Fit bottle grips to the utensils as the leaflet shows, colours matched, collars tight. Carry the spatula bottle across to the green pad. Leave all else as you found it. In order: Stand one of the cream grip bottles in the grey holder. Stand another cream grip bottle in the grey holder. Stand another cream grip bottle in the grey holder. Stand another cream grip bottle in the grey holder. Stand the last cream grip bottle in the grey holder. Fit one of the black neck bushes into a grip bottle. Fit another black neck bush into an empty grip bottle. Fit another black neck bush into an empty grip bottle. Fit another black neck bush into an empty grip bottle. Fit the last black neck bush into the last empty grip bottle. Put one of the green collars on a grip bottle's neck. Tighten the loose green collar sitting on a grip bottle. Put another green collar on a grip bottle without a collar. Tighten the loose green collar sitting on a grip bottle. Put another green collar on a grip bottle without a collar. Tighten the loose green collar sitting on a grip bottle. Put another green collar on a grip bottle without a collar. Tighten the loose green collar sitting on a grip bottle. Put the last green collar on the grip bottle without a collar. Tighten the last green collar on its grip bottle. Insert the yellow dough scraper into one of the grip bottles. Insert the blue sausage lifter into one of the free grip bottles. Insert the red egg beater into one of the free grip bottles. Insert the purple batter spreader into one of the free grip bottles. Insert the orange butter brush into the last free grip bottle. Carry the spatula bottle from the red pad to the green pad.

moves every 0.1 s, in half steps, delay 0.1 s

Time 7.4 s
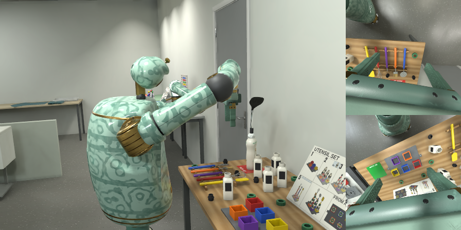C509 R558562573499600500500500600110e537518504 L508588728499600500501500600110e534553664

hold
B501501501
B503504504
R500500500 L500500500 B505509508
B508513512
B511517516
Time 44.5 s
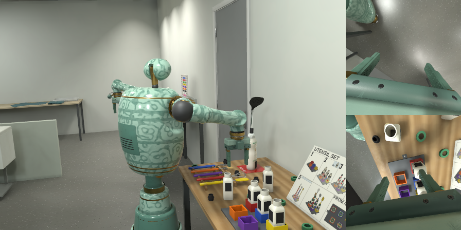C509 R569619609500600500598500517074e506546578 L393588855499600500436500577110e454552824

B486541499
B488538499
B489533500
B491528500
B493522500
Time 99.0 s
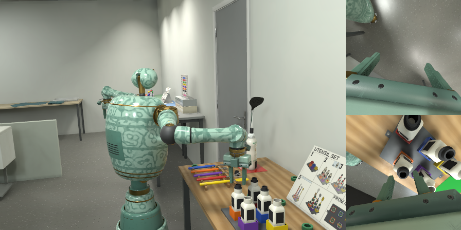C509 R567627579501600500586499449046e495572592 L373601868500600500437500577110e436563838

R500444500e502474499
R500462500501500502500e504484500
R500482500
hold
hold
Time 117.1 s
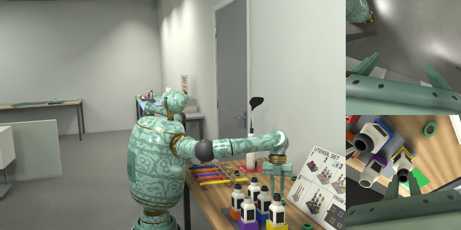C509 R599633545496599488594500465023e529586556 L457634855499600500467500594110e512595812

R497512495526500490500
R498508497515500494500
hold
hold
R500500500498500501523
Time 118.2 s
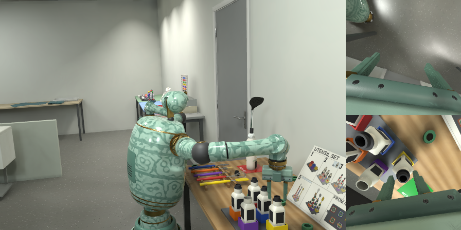C509 R599633544500600500594500465046e527586556 L457634855499600500467500594110e512595812

R497444499
R500434500
R500444500e512486505
R500462500
R500480500
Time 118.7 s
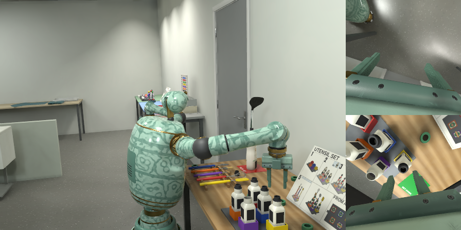C509 R598620544500600500594500465046e529582557 L457634855499600500467500594110e512595812

hold
hold
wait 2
B500499500
B498494500
B496487500
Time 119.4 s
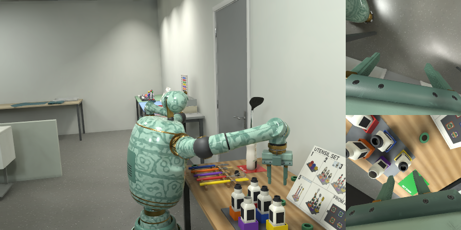C509 R599619544500600500594500465046e529582556 L457634855499600500467500594110e512595811

B496485500
B497490500
hold
hold
hold
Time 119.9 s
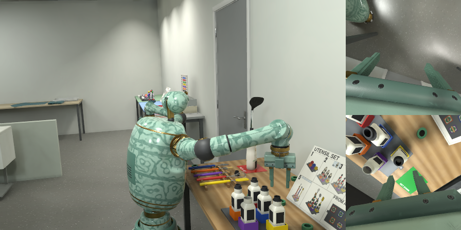C509 R599619539500600500594500465046e530582552 L457634850499600500467500594110e512595807

hold
hold
hold
hold
B501504500
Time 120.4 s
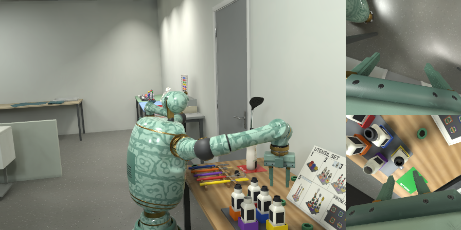C509 R599619539500600500594500465046e530582552 L457634850499600500467500594110e512595807

B503512500
B504517501
B503513501
hold
hold
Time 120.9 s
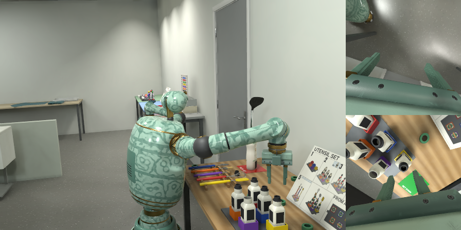C509 R598618546500600499594500465046e529582557 L456635856499600499467500594110e511595812

hold
hold
hold
hold
hold
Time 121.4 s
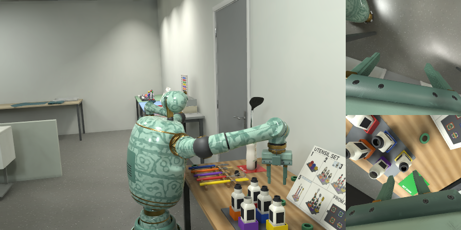C509 R598619545500600500594500465046e529582557 L456634855499600500467500594110e511595812

hold
hold
R490502526500504500500
R478504556500508500500
R467504585500518500500
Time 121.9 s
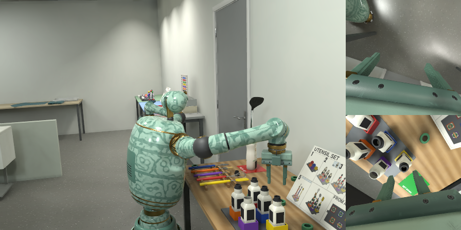C509 R597620548500600500593500463046e526582557 L456634855499600500467500594110e511595812

R465506602500528500500e466514492
R466508611502532499500e482524492
R467508613503536501500
R468508612503536501500
R472508614501536502500
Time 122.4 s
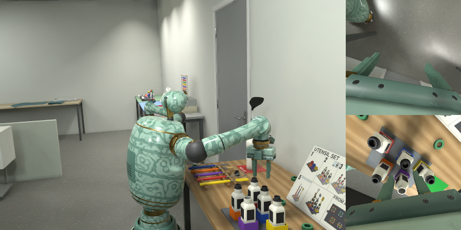C509 R589621575500600499580499440046e522586555 L456634855499600500467500594110e511595812

R476508617503536501500
R478508616503538501500e556534505
R480508616503538501500e574536514
R483508617503536501500e590538521
R487510617503536501500e604540534
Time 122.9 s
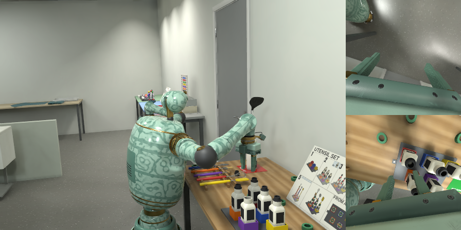C509 R583624605500600499556499417046e537595557 L456634855499600500467500594110e511595812

R490508618501536502500e615542550
R493508619501536502500e617536563
R496508619503536501500e611524575
R498510620502536499500e604514584
R502512618502536499500e595506591
